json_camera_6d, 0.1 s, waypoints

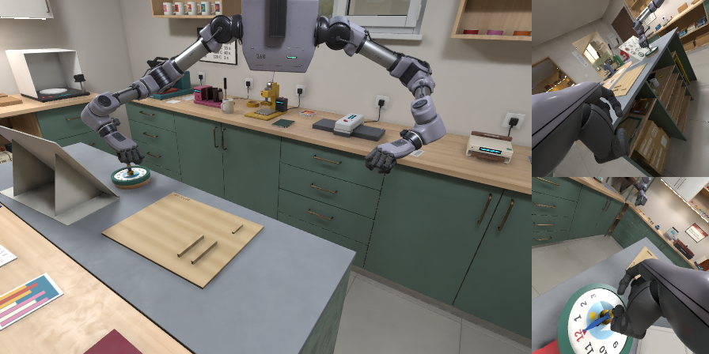R -522 -47 1147, 2 90 44, 94 13 -31, 8, tips 15 30 109, 22 62 110, 5 44 74, -11 40 66, -27 38 60. L 368 -15 988, -35 87 35, 90 20 39, 10, tips 15 -29 108, 22 -64 109, 5 -44 74, -11 -40 66, -27 -38 59. Base. Camera 1453, 2 -89 -46
{"right": {"position": [-0.522, -0.047, 1.147], "rotation": [0.330, -0.423, 0.844, 0.944, 0.126, -0.306], "gripper": 0.008, "thumb": [0.015, 0.030, 0.109], "index": [0.022, 0.062, 0.110], "middle": [0.005, 0.044, 0.074], "ring": [-0.011, 0.040, 0.066], "little": [-0.027, 0.038, 0.060]}, "left": {"position": [0.368, -0.015, 0.988], "rotation": [-0.274, -0.446, 0.852, 0.898, 0.200, 0.393], "gripper": 0.010, "thumb": [0.015, -0.029, 0.108], "index": [0.022, -0.064, 0.109], "middle": [0.005, -0.044, 0.074], "ring": [-0.011, -0.040, 0.066], "little": [-0.027, -0.038, 0.059]}, "base": [0.000, 0.000, 0.000]}

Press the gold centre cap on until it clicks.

{"right": {"position": [-0.521, -0.046, 1.148], "rotation": [0.330, -0.423, 0.844, 0.944, 0.125, -0.306], "gripper": 0.009, "thumb": [0.015, 0.030, 0.109], "index": [0.022, 0.062, 0.110], "middle": [0.005, 0.044, 0.074], "ring": [-0.011, 0.040, 0.066], "little": [-0.027, 0.038, 0.059]}, "left": {"position": [0.368, -0.015, 0.988], "rotation": [-0.271, -0.443, 0.855, 0.898, 0.204, 0.390], "gripper": 0.009, "thumb": [0.015, -0.029, 0.108], "index": [0.022, -0.062, 0.108], "middle": [0.005, -0.044, 0.074], "ring": [-0.011, -0.039, 0.066], "little": [-0.027, -0.038, 0.059]}, "base": [0.000, 0.000, 0.000]}
